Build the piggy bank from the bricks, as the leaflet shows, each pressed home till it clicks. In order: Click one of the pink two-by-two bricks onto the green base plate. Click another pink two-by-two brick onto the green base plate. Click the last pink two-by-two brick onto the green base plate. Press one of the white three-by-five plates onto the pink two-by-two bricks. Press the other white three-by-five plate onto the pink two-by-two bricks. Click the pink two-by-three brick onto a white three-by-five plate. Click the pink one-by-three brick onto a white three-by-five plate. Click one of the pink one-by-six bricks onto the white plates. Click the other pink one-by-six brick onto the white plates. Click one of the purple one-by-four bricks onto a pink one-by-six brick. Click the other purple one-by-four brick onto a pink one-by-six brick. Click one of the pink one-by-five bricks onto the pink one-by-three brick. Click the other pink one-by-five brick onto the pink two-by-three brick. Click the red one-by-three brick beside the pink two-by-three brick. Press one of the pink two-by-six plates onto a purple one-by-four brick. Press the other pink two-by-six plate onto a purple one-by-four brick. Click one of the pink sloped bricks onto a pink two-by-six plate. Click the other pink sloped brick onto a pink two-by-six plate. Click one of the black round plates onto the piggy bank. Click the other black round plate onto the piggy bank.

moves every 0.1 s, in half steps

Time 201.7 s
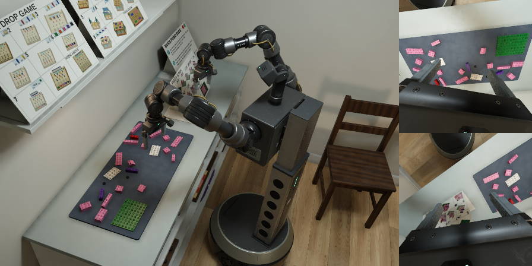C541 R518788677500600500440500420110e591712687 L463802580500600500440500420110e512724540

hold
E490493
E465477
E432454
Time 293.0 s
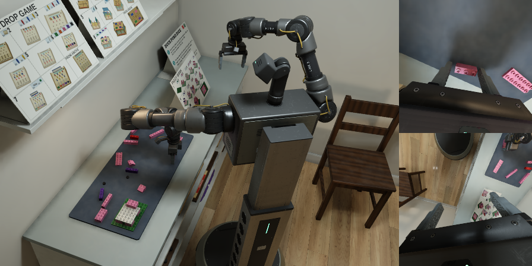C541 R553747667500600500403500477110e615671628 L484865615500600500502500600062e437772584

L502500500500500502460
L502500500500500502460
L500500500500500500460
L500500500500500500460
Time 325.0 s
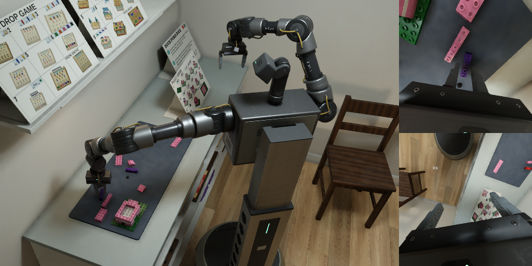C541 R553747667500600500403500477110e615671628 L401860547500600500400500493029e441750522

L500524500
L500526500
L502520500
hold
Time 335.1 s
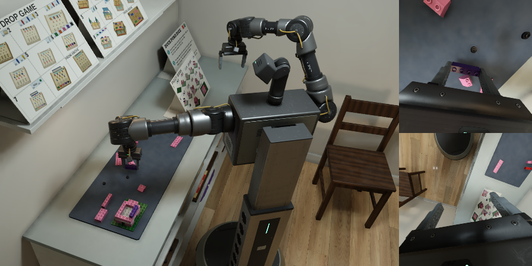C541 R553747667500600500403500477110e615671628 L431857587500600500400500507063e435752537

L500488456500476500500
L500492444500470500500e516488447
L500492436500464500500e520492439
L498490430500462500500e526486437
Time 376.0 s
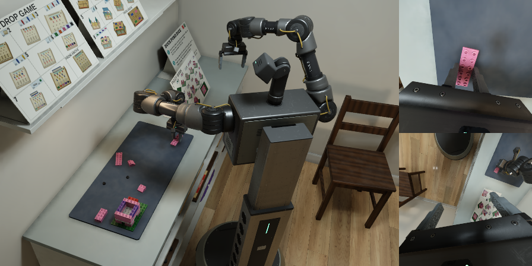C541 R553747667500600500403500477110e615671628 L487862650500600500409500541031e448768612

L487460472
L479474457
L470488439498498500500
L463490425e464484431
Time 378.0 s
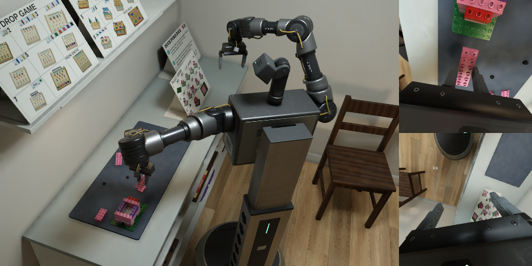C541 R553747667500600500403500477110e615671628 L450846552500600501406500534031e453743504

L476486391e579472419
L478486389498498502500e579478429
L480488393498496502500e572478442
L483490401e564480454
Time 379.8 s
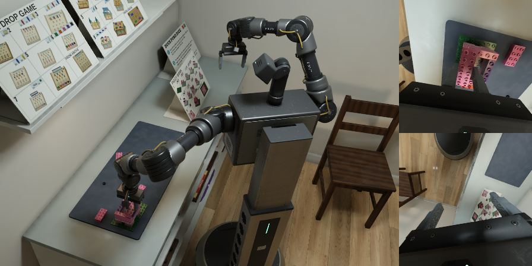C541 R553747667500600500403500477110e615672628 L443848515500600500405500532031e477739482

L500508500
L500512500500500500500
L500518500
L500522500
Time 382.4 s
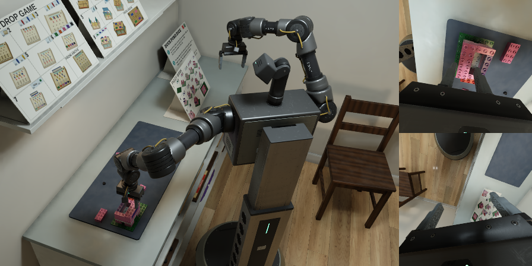C541 R553747667500600500403500477110e615672628 L443842517500600500405500531040e477735483

L482496549500494500503
L476510565500492500500
L471516581500490500505
L469516593500488500500
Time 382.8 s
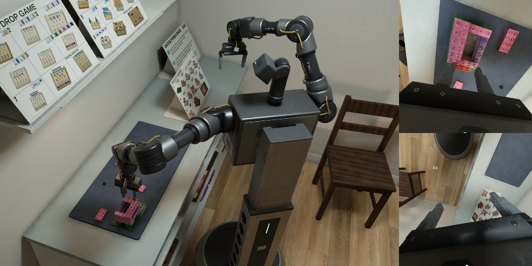C541 R553747667500600500403500477110e615672628 L438843529500600500403500525045e467737490

L466516601500486500500e426532563
L466516603500486500500e428536569
L464516603500486500500e431532576
L466518603500486500500e435528582
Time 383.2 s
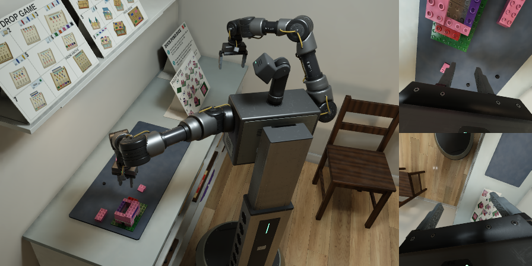C541 R553747667500600500403500477110e615671628 L431846551500600500401500515045e452744504

L466518605500486500500e439528588
L466516605500486500500e445524590
L466516603500486500500e451524592
L466516603500486502500
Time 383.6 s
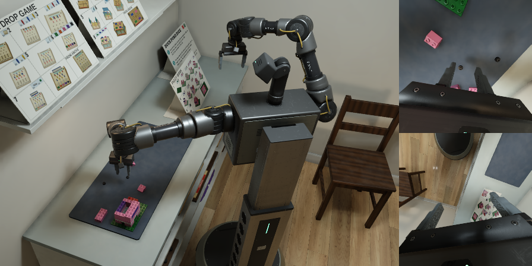C541 R553747667500600500403500477110e615671628 L424850572501600500400501505045e440749523

L464516603500488502500
L464518603500488500500
L466518601502486500500
L471514593502488502500
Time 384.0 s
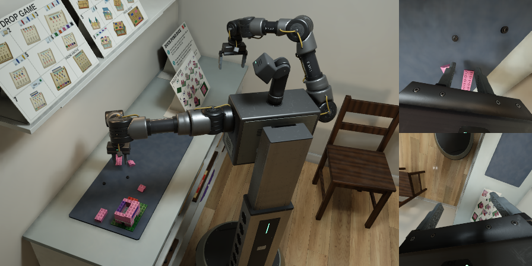C541 R553747667500600500403500477110e615671628 L416854594501600500400501495045e433754545

L473512579500490502500
L480512565500492500500
L484514549500492500500
L489514532
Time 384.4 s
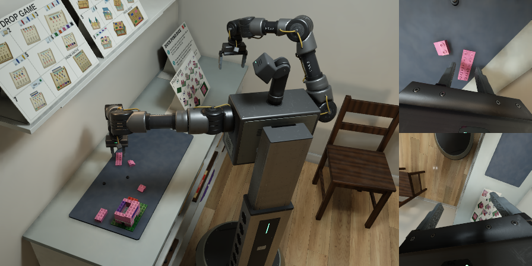C541 R553747667500600500403500477110e615671628 L412857608501600500401501489045e432757560

L493514518500498502500
L498512506
L500508502
hold
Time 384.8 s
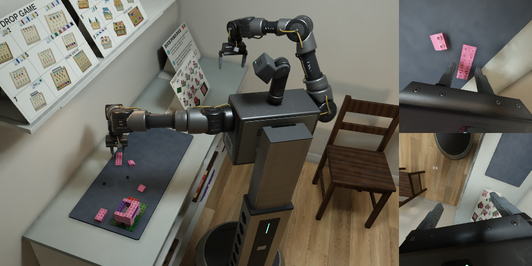C541 R553747667500600500403500477110e615671628 L411859611500600500401500488045e432758563

hold
hold
L500510498
L500520498
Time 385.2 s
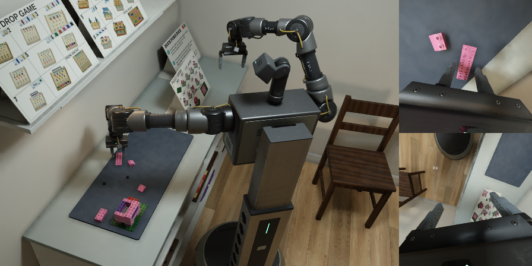C541 R553747667500600500403500477110e615671628 L411861610500600500401500488045e432759563

L500526500
L502526502
L502520500
L500512500
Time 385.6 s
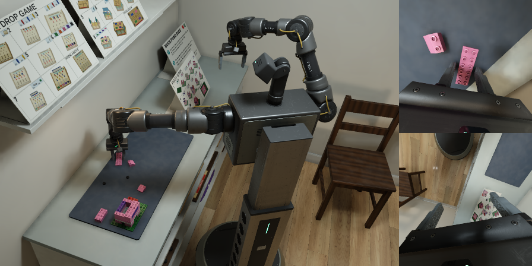C541 R553747667500600500403500477110e615671628 L411866611500600500401500488045e432761565

L500506500
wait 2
L502500500500500500460
L500500500500500500460
L500500500500500500460
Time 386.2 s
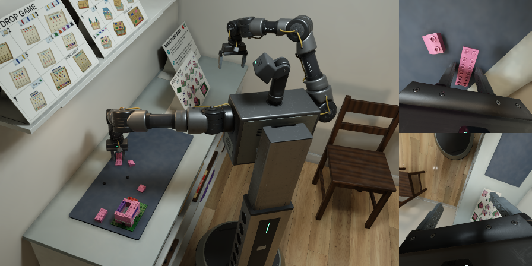C541 R553747667500600500403500477110e615671628 L411866610500600500401500488041e432761566

L500498500502500500460
L502498500502500500469
L500500500500500500500
L500498500
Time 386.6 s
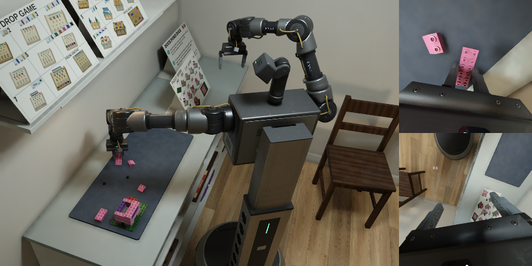C541 R553747667500600500403500477110e615671628 L411866611500600500401500488031e432761565

L500486500
L502472498
L502460490
L505456478500502500500
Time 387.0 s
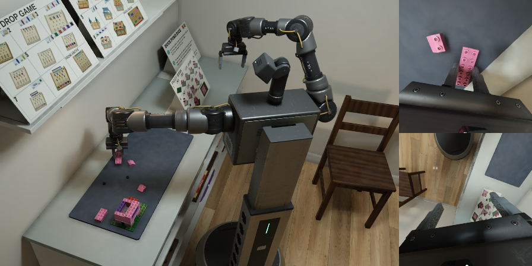C541 R553747667500600500403500477110e615671628 L411862610500600500401500488031e432759563

L509464462500506500500
L514478446500508500500
L517484429500510500500
L521484413500512500500
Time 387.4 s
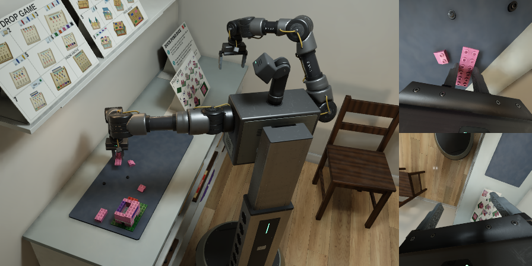C541 R553747667500600500403500477110e615671628 L413856599499600500400499493031e433755550

L524482399500514498500e517478405
L526480393500514498500e524482399
L526480391500514500500e532482397
L526480391500516500500e540480399
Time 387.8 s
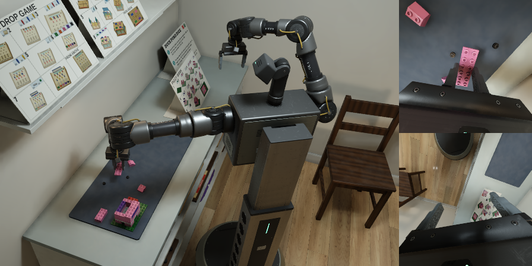C541 R553747667500600500403500477110e615671628 L418852578500600500400500503031e438751529

L526480389500516498500e546476402
L526482389498516498500e549474406
L526480391498514500500e553470414
L526480391500514500500e559468418
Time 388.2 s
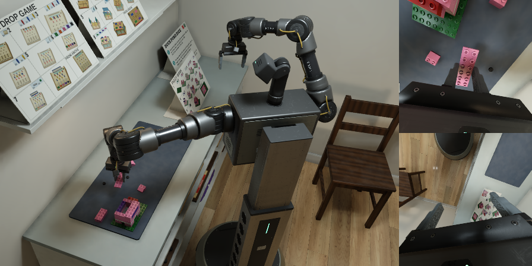C541 R553747667500600500403500477110e615671628 L423848555500600500401500515031e448745510

L526480391500514500500e563470422
L526480391500516500500e569472424
L524482399500514500500
L521484411500512500500
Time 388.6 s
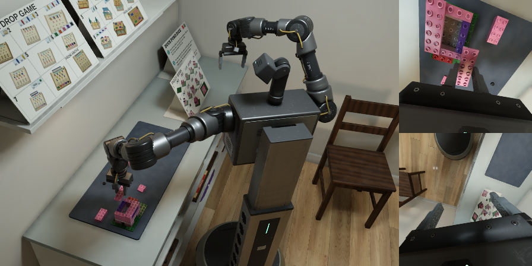C541 R553747667500600500403500477110e615672628 L429844532500600501403500525031e462739494

L517490429498510500500
L514498444498508500500
L509510464
L505520476500502500500
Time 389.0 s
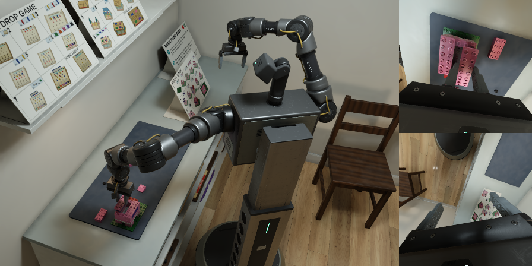C541 R553747667500600500403500477110e615671628 L432843520500600500405500531031e469736489

L500520492
L500516498
hold
L502502500
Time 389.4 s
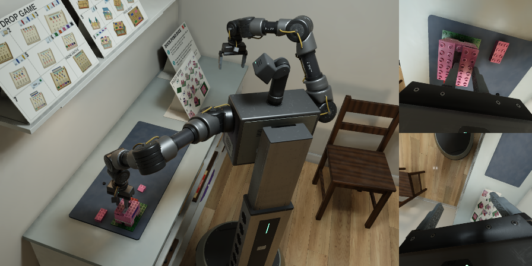C541 R553747667500600500403500477110e615671628 L432847519500600500405500531031e468738489

L502500500
hold
hold
hold
L500502500
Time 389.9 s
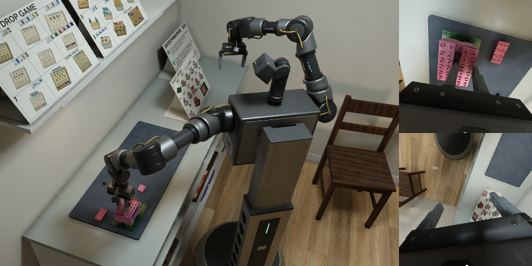C541 R553747667500600500403500477110e615671628 L432847519500600500405500531031e468738488

L500506500e500510498
L500506502
L500506502
L500510500
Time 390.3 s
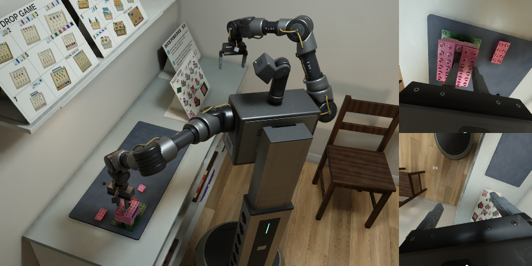C541 R553747667500600500403500477110e615671628 L432848519500600500405500531031e468739488

L500514500
L500520500
L500524500
L500526500
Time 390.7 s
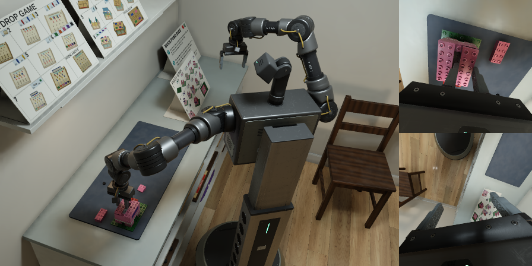C541 R554747667500600500403500477110e615671628 L432848519499600500405499531031e468740488

hold
hold
hold
hold
L500516500
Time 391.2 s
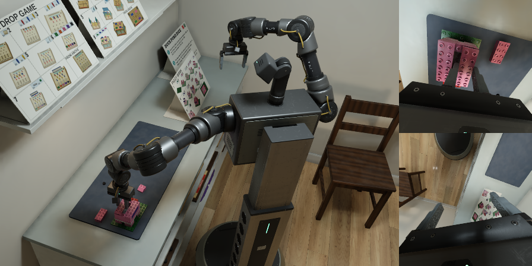C541 R554747667500600500403500477110e615671628 L432848519499600500405499531031e468740488

L500510500
L500504500
L500500500
L500498500
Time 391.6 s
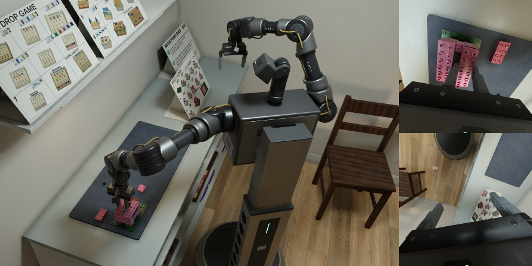C541 R553747667500600500403500477110e615671628 L432848519500600500405500531031e468739488

L498496500
hold
L500500500
L500504500
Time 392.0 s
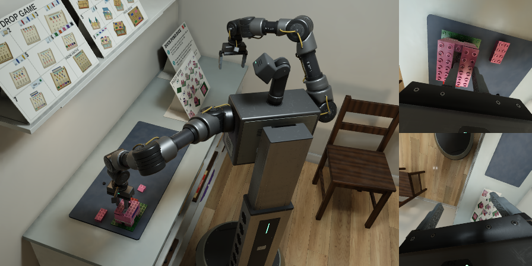C541 R553747667500600500403500477110e615671628 L432848519500600500405500531031e468739489

L500506500
L502508500
L502512500500502500500
L502516500
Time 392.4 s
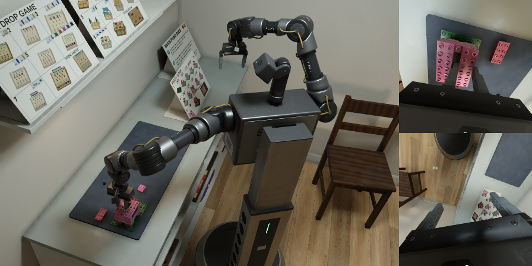C541 R554747667500600500403500477110e615671628 L431849519499600500405499532031e468740489

L502520500
L502522500
hold
hold
L502524500
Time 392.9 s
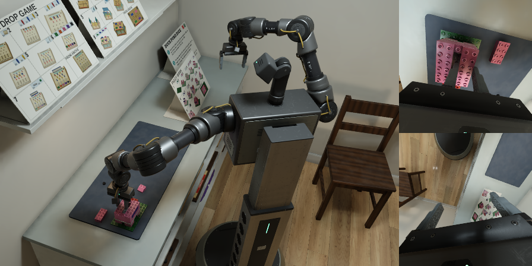C541 R554747667500600500403500477110e615671628 L431849519499600500405499532031e468740489

L502528500
L502528500
hold
hold
hold
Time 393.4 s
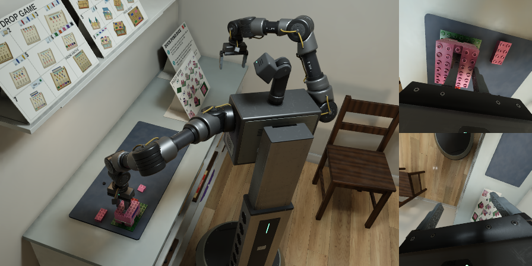C541 R554747667500600500403500477110e615671628 L432850519499600500405499532031e467741489

L500508500
L500498500
L500494500
L500494500502500498510
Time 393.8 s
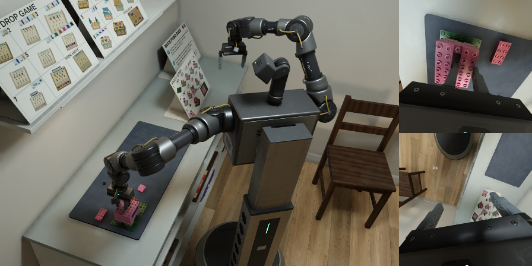C541 R553747667500600500403500477110e615671628 L431850519500600500405500532031e467740489

L504494498500500500506
hold
L502498500500500500500
hold
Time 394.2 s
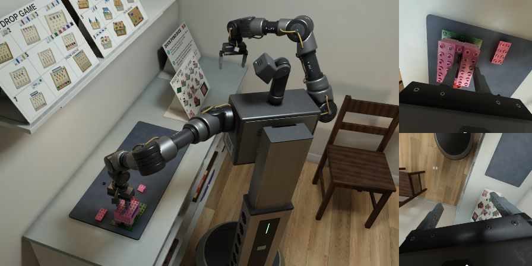C541 R553747667500600500403500477110e615671628 L432849519500600500405500532037e468739489

L498488500e504498498
L500474502e510490492
L502464510500502500500e506480498
L501464522500506500503
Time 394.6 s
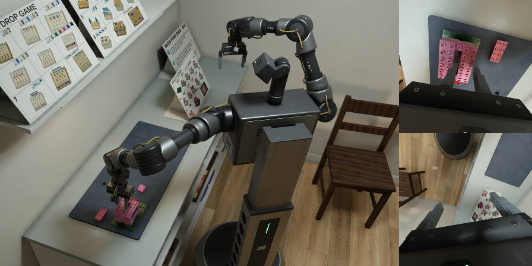C541 R553747667500600500403500477110e615671628 L431845519500600500405500532037e469737488

L501480540500510500500
L496498556500514500506
L495514576500518500500
L495518592500522500503
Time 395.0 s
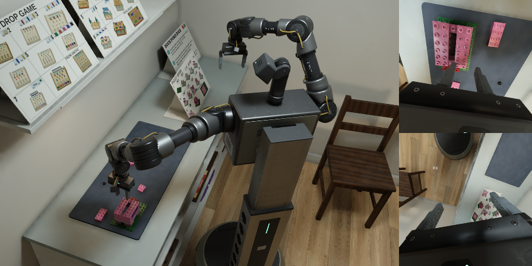C541 R553747667500600500403500477110e615671628 L431843530500600500409500541043e463737493

L496520604500524500500e440528556
L498520610500526500500e438532564
L496520614500528500500e435530578
L496522614500528500500e437528586
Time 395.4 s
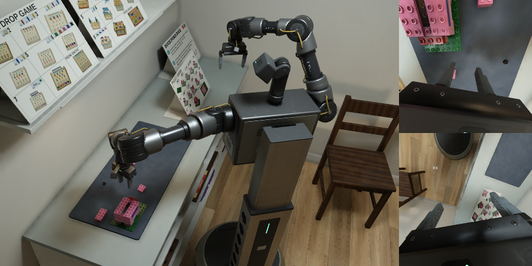C541 R553747667500600500403500477110e615671628 L430847553500600500418500558046e450742507

L496522614500528500500e443530588
L496520614500528500500e449532592
L496520610500526500500e454530598
L496520612500526500500
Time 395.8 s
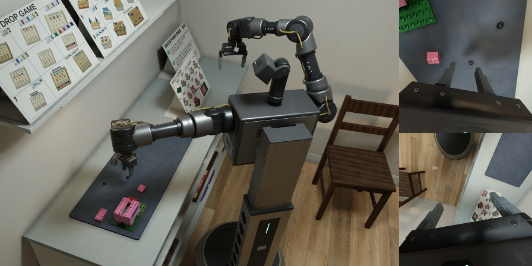C541 R553747667500600500403500477110e615672628 L429852577500600500432501573046e439749527

L496518604500524500500
L499520594500524500500
L497516578502520502500
L498514560502514502500
